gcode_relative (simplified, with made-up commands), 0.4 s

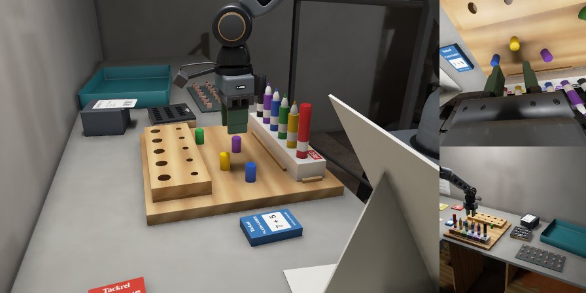R 478 -106 129, -1 0 -100, 7 -100 0, 36. Base. Camera 610 550 386, -14 -90 -42, -99 16 -2

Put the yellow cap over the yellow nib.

G91 G1 X12.6 Y-4.8 Z-38.0
